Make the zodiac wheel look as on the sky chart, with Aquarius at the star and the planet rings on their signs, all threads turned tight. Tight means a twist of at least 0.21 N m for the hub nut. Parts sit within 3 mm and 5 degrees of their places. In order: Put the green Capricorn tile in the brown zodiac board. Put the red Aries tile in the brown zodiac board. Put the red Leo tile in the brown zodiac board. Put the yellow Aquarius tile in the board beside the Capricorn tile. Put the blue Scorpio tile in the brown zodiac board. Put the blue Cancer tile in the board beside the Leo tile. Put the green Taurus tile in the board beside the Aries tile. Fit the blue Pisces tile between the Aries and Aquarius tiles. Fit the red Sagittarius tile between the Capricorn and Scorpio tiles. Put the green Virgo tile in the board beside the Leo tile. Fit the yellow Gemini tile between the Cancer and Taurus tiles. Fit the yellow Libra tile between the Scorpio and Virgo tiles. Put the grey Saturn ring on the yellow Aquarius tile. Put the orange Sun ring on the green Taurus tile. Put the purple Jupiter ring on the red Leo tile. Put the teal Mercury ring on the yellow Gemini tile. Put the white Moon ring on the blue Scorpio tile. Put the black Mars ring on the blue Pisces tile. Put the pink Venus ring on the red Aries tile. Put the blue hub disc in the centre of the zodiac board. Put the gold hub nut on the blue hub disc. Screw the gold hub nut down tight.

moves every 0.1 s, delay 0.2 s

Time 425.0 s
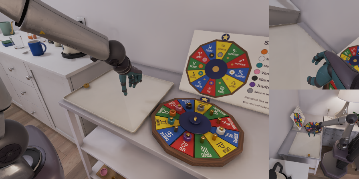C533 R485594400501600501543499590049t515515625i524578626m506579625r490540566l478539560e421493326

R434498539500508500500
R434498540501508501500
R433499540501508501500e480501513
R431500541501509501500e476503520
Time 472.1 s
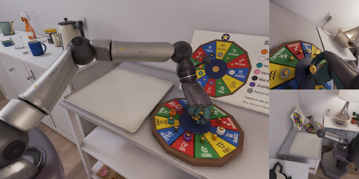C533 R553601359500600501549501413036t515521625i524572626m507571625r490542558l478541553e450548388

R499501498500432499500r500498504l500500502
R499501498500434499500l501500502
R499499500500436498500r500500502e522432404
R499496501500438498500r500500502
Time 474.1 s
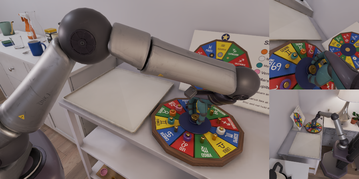C533 R553601358500600500490500600036t515521624i523572625m507573625r490540566l479539560e477519326

R499499500500502500500t500504500i500496500m500495500
R499499499500503500500i500496500m500495500
R499499499500506500500t500499500i500501500m500499500
R499500499500511500500t500508498i500497499m500496498r500500499l500500499
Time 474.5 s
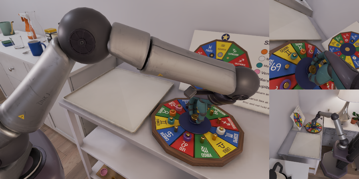C533 R553601359499600500492500600027t515525624i524567625m507567626r490540566l479539560e477519326

R499500499500516499500t501517495i499493498m499492496r500500497l500500497
R499500499500521499500t502523493i499489497m499489495e484486506
R499499499500524499500r500500497l501500497
R499499500500526500500t503521494m500488496r500500497l501501498
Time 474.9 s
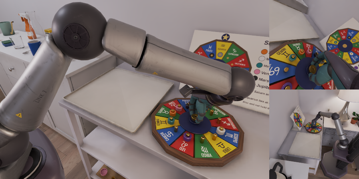C533 R553601358500600500504500600025t515526624i524566625m506566625r490540564l479539558e475517326

R499499500500527500500l501501498
R499499500500528500500i498490497r500500497l500500498
R499499499500528500500
R499499499500528500500r500501497l500500498
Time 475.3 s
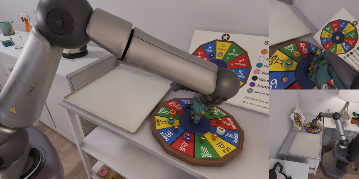C533 R553601358500600500536500593024t515527624i524566625m506566625r490540561l479540555e467511328

R499499499500527500500
R499499499500527499500
R499499499500527499500r500501498l500501498
R499499499499528500500
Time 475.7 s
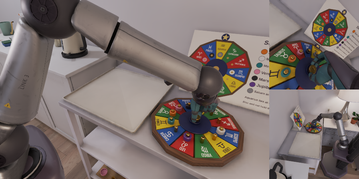C533 R553601358499600500559500581024t515527624i524566625m506566625r490541558l479540553e463508330

R499499499499528500500
R499499500500528500500r499501499l500501499
R499499499500527499500
R499499499500527499500
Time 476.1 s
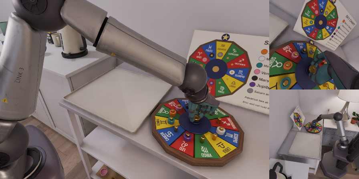C533 R553601359499600500583500556024t515527624i524566625m507566625r490542556l478541551e456505336

R499499499499527500500
R499499499500528500500e483509542
R500499499500528500500t505521494r500501500
R500499499500528500500
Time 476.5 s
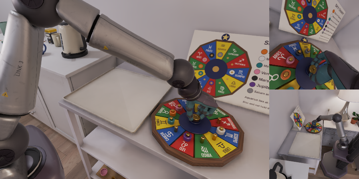C533 R553601359500600500594500533024t514527624i524566625m507567626r490542556l478542551e452505342

R500499499499527500500
R499499498499522500500
R499499498499517500500m498486495
R499499498500513500500
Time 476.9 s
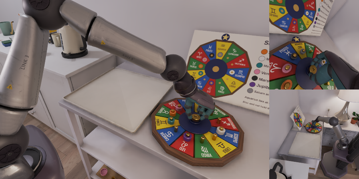C533 R553601359500600500600500501024t515527624i524565625m507568626r490543556l478542550e446511360

R499499498500511500500
R500499498500510500500
R500499498500510500500
R499499498500515500500t507520493
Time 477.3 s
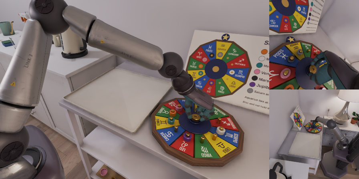C533 R553601359500600500599500489023t514528624i524565625m505566626r490543556l478542550e444514365

R499499499500520500500
R499499499499520500500
R499499499499516500500
R499499499500512500500
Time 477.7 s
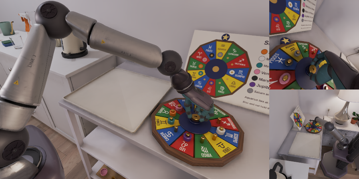C533 R553601359500600501596500473023t514528624i524566625m505566626r490543556l478542550e442519372

R499499498500510501500
R500499499500499500500
hold
hold
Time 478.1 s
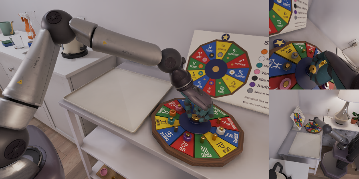C533 R553601359500600500592500461023t514527624i525566625m505566626r490543556l478542550e441525378

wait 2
R499500499t506518495m500489495
Rt503507498i499496499m500495498
R499498499t500499500i500501500m500501500
R499496499t500497500i500503500m500503500
